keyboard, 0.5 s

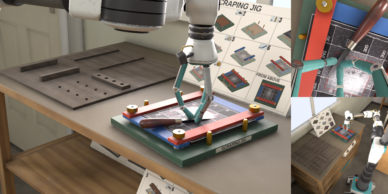R 123 459 1055, -3 100 -1, -40 -1 92, 5, tips 0 -12 199, 2 6 198, -7 5 198. Base. Camera 508, 0 36 93, 100 0 0

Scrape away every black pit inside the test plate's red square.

> a35 f1 w50 q25 x5
